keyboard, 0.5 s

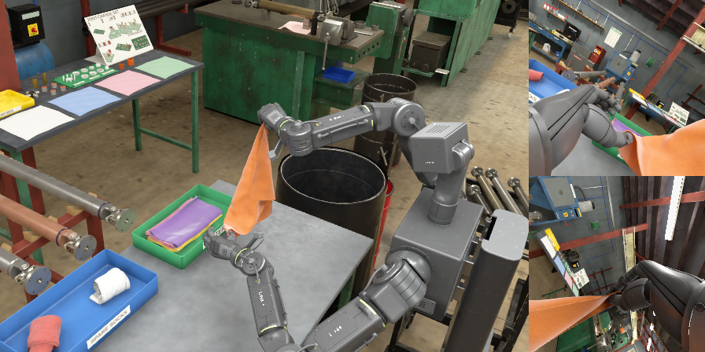R 42 674 1379, -8 56 82, -65 -66 38, 0, tips 14 36 104, 21 44 106, 3 41 105, -11 39 103, -23 40 92. L -70 964 1224, -9 23 97, 99 13 6, 41, tips 13 -13 105, 18 -66 105, 3 -66 105, -11 -66 102, -23 -68 92. Base. Camera 2010, 3 53 85, 100 -6 0

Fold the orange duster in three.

L> d64 r28 s18 i4 q9 l4 x1
